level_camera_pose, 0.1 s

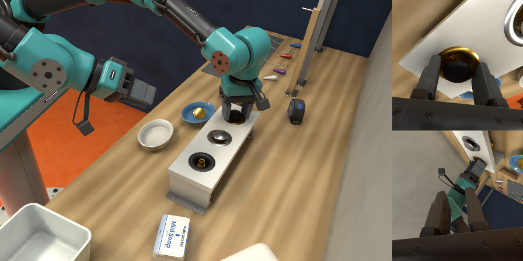R -74 387 561, 87 47 16, -47 66 59, 24. L 151 514 700, 0 100 0, -97 0 -22, 46. Camera 612, 5 64 76, 100 -8 0
R481597390587547516453566559024 L538628425500600500403500478046

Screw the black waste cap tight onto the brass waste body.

L538628425500600500418500443031
